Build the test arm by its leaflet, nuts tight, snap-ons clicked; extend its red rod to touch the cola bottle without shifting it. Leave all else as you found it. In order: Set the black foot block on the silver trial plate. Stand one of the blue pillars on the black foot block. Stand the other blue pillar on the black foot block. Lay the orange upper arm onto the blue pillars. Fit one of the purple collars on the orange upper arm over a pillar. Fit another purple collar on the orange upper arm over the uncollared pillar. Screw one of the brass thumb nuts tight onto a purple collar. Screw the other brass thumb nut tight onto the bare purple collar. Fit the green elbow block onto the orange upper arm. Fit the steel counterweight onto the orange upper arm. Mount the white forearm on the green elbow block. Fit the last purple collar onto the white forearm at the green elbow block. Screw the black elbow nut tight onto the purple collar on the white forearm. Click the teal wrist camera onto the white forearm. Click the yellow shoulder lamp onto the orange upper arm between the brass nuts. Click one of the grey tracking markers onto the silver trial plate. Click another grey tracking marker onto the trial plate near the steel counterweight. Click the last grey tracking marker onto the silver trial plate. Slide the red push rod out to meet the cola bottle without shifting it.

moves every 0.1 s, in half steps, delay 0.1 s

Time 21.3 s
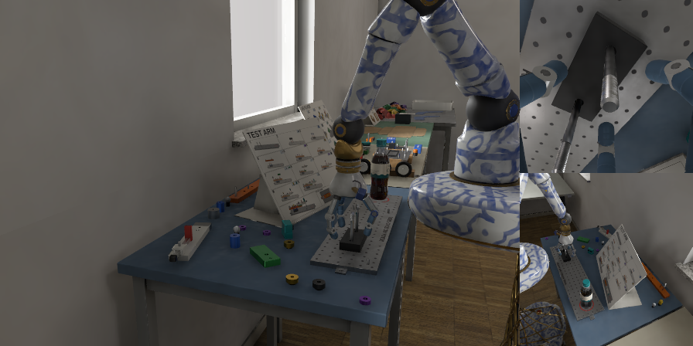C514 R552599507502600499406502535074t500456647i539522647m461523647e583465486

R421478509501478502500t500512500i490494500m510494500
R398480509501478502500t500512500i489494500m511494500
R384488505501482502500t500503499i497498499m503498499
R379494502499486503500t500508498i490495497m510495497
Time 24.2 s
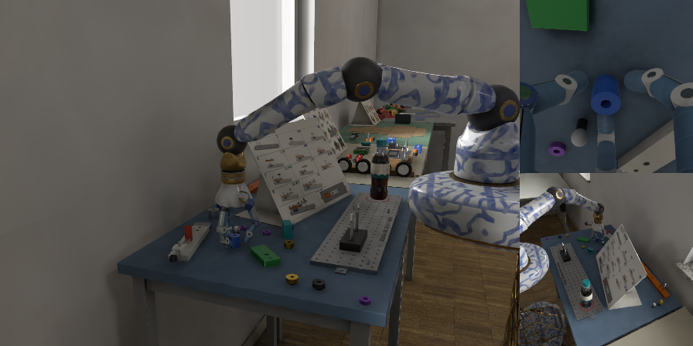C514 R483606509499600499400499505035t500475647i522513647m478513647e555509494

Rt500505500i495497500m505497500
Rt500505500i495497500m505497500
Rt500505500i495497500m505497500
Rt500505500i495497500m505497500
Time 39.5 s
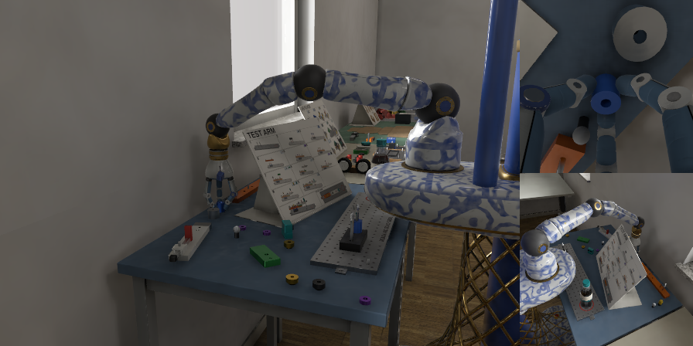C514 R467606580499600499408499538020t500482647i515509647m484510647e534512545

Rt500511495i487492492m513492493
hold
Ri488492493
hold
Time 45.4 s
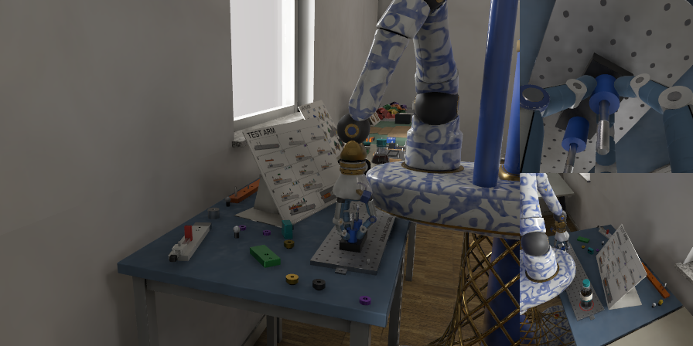C514 R554599496502600498407502538019t500482646i514508646m484508646e588463496

Rt500509496i493493496m509494496
Rt500503499i497498499m503498499
Rt500499500i500501500m499500500
Rt500499500i501501500m499500500
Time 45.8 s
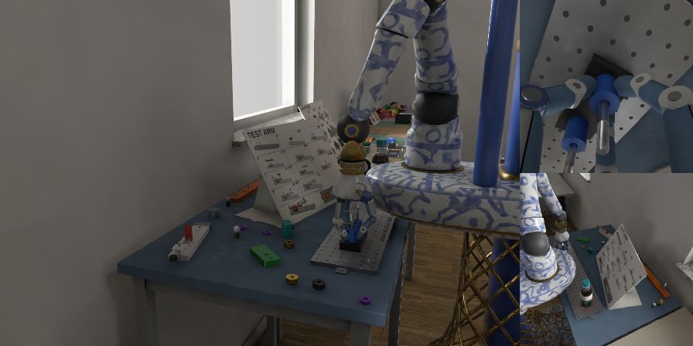C514 R554599496502600498407502537022t500480647i515509647m483509647e588463496

Rt500498500i502501500m498501500
Rt500498500m498501500
Rt500494500i506503500m495503500
Rt500489500i510506500m491506500
Rt500485500i514508500m487508500
Rt500483500i516509500m484510500
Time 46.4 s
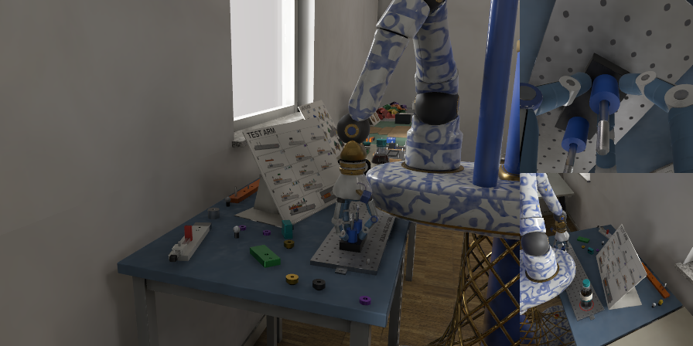C514 R554599496502600498407502537034t500474647i521512646m478512647e587463496

Rt500485500i515509500m486509500
hold
Rm495503500
hold
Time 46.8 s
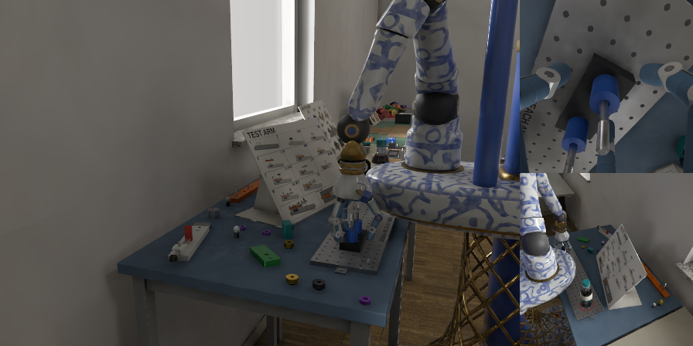C514 R554599496502600498407502537073t500455647i538522647m462522647e587463496

hold
hold
R501494502
R496472508
R489448518
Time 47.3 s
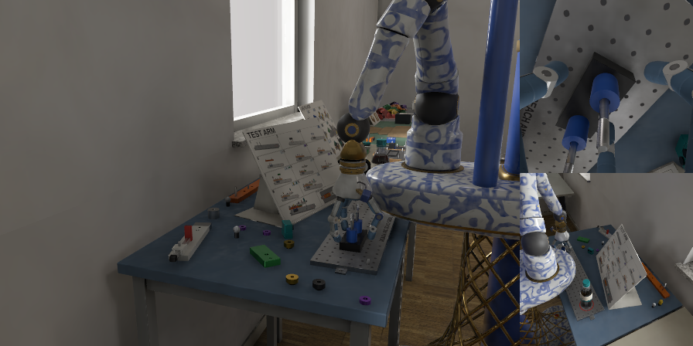C514 R554596497502600498407502537076t500454647i540523646m460523647e589461497

R476436548
R461434579503500501500
R452434594
R449432600e506476549
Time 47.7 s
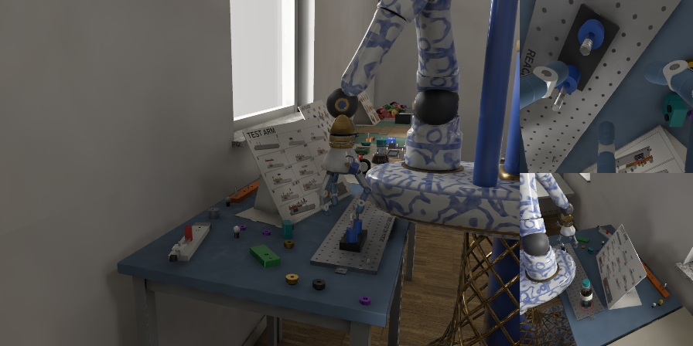C514 R548584509501600498407501537076t500454647i540523646m460523647e593455505

R449432600
R449434600503502501500
R450434601
R448432602503500501500
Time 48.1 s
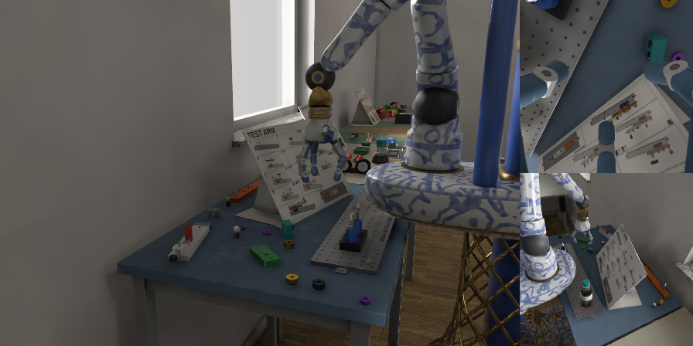C514 R536567534500600498407501538076t500454647i540523646m460523647e593449520

R448432602
R448432602e476504517
R448434602503500501500e466508512
R447436600
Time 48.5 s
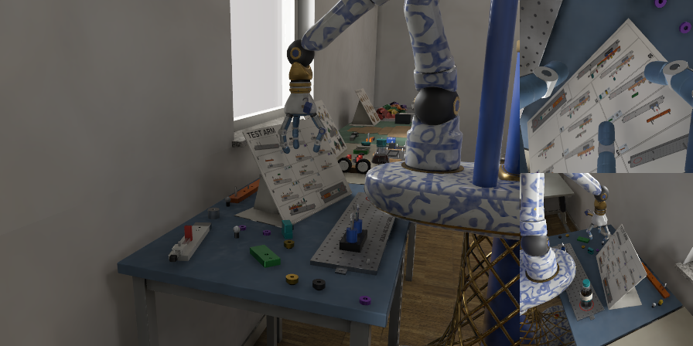C514 R526554554500600499407500538076t500454647i540523646m460523647e590449524

R444440603
R440444605
R436452604
R432460605e416548539
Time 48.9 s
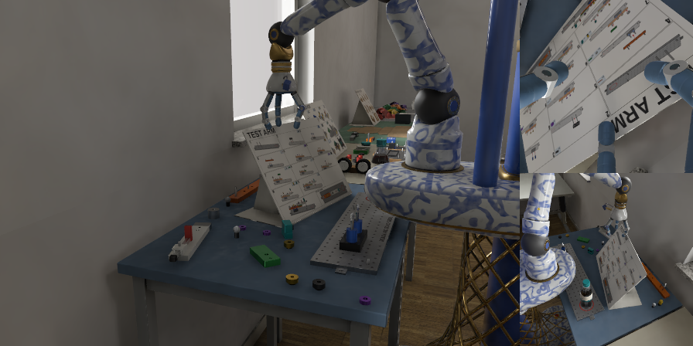C514 R512539579500600499407500538076t500454647i540523646m460523647e574455531

R431480608
R433506609502500499500
R444542603
R454572596
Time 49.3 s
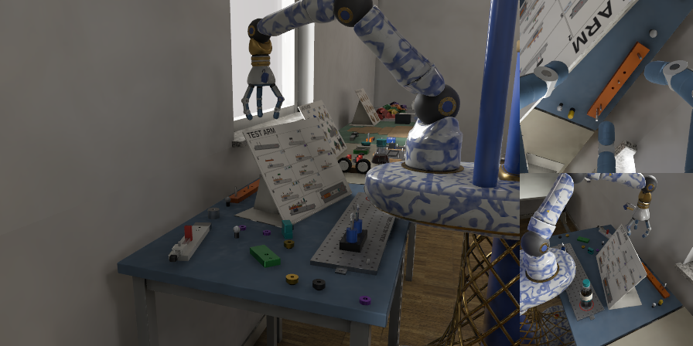C514 R500538599501600500408501538076t500454647i540523646m460523647e560465541

R467594583
R476608573e457570553
R481612568
R482614565
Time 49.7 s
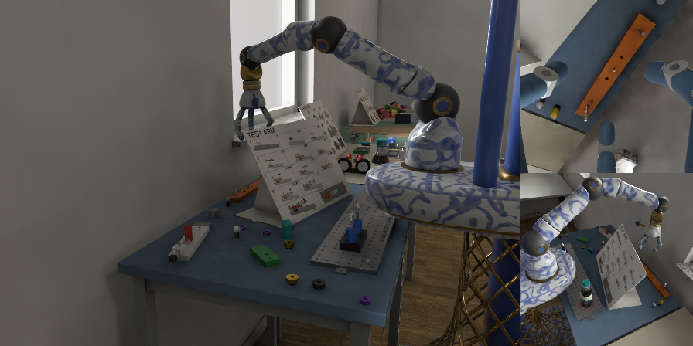C514 R493562619501600499408501538076t500454647i540523646m460523647e545486559

R483614567
R482612565
R486602558
R487586549
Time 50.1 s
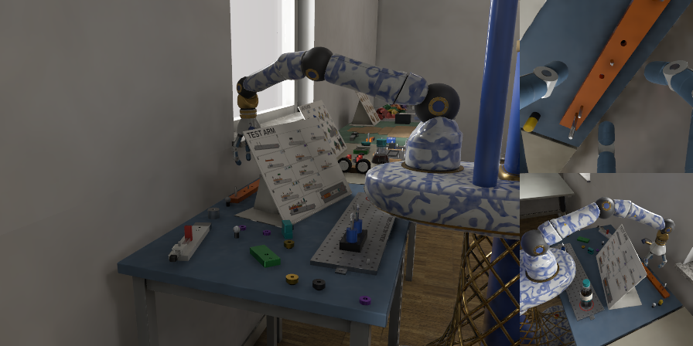C514 R489583631501600499408501538076t500454647i540523646m460523647e542500570

R489566537
R492546526
R496524514
hold
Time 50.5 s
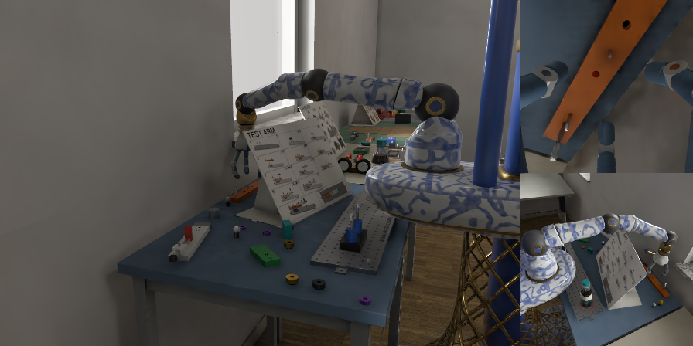C514 R488595638500600500408500539076t500454647i540523646m460523647e543516581

hold
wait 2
R500500500
hold
R498500501
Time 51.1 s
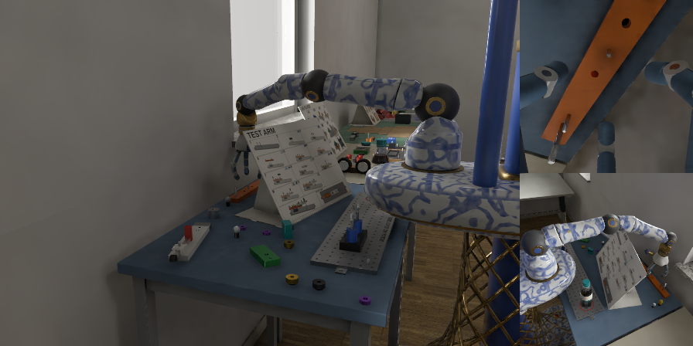C514 R487596638500600500408500539076t500454647i540523646m460523647e543516581

hold
hold
hold
R504524501501502502500
R507546502
